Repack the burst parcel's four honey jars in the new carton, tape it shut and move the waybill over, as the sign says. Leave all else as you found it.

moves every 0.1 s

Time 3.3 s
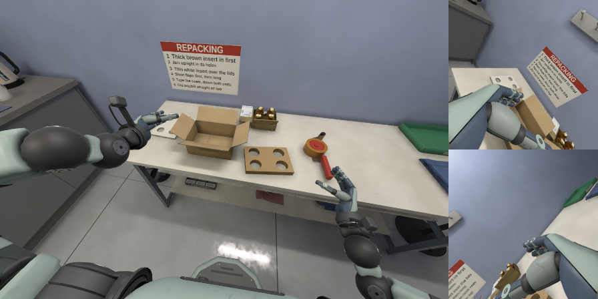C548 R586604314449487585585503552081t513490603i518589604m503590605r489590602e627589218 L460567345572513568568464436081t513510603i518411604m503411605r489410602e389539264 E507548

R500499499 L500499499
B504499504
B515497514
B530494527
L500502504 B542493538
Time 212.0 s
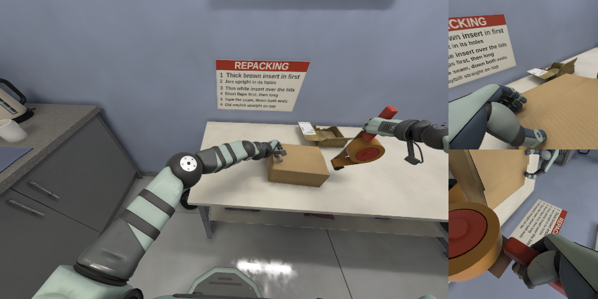C546 R643590364549550571415508553000t514535601i514544603m504527590r493521580e617543254 L568630367565576498478516404055t515494605i518426605m503426605r490426602e476575305 E502546

Lt495504499
hold
Lt495504500
Lt494504500
L498504497r499500500
L498506497
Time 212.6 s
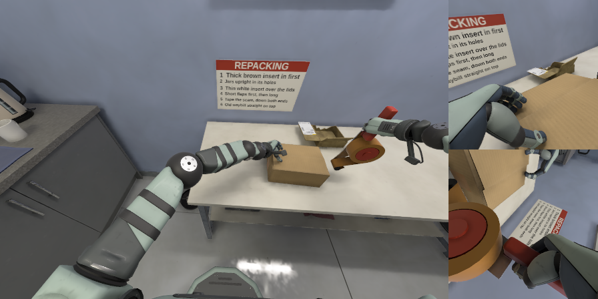C546 R643590364549551571415508553000t514535601i514544603m504527590r493521580e617543254 L568630367564576498478515404056t514495605i518426605m503426605r489426602e476575304 E502546

L498507497t494504499
hold
L498506497t493504499
L498507497
L498507497t493505499
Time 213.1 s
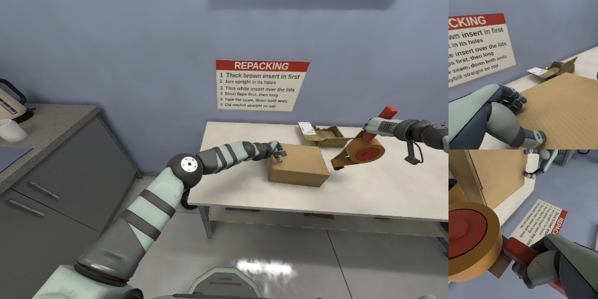C546 R643590364549550571415508553000t514535601i514544603m504527590r493521580e617543254 L568630367565576498478516404056t514495604i518426605m503426605r490426602e476576305 E502546

L498508497
hold
L498508497t493504499
L498509498r498500501
hold
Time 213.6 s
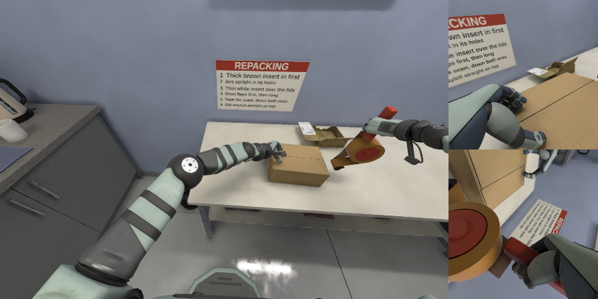C546 R643590365549550571415508553000t514535601i514544603m504527590r493521580e617543255 L568631368565576498478516404057t513495604i518426605m503426605r490427602e477577305 E502546

Lt492504499
Lt492504500
Lr497499501
E497500
E479500
Lt492504499r497498500 E448500
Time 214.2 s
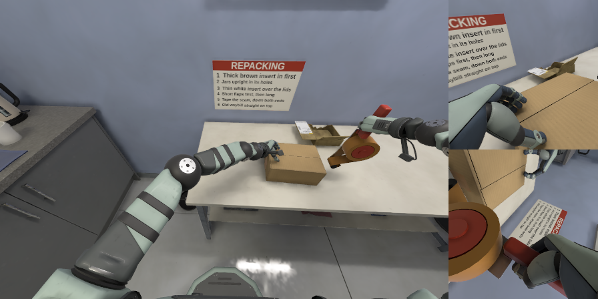C546 R637590371546550573413508549000t514535601i514544603m504527590r493521580e616543260 L563631371565576501482516403056t513495605i518426605m503426605r490427602e474577304 E500546

E417500
Lt492504498 E398500
E400500
E422500
Lt492503499r497498501
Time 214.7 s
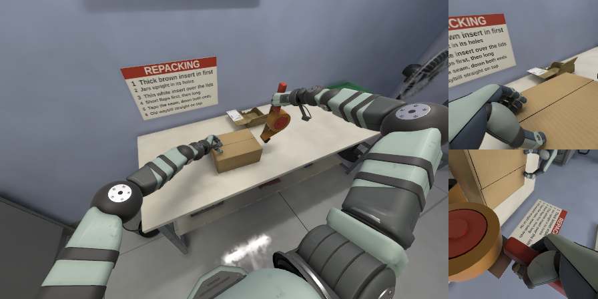C546 R564590415511550586401508507000t514535601i514544603m504527590r493521580e592543306 L497631383558576528525516405056t513495604i518426605m503426605r490426602e445577285 E475546

hold
Lr497498501
hold
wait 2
Lt491503499r497497501
R497501499
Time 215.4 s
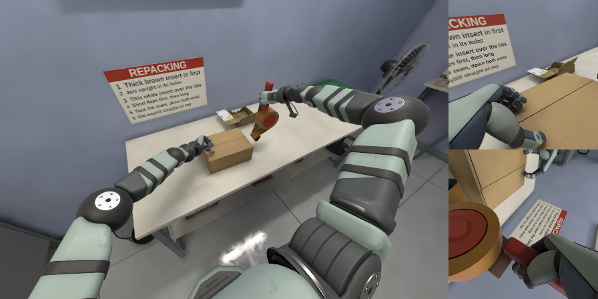C546 R550590419504550586400508500000t514535601i514544603m504527590r493521580e586543312 L486631382556576533532516407056t513495604i518426605m503426605r490426602e441577280 E470546

R494507498500499499500
R490512497501498498500
R488514497502497498500
R486514497
R485513495501498499500
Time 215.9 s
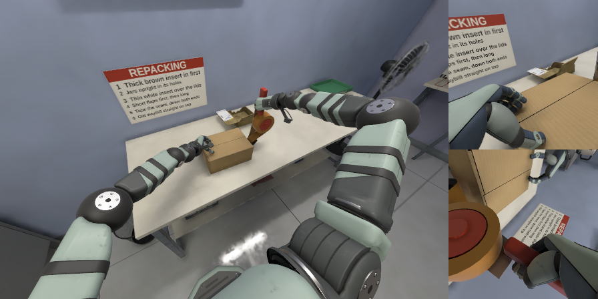C546 R545597418502548587401510497000t514535601i514544603m504527590r493521580e585545314 L486631382556576533533516407056t512495604i518426605m503426605r489426602e441577281 E470546

R484509494e498503503
R484504494e498501502
R488501495500500499500 Lt492503499
R494500496
R498499498
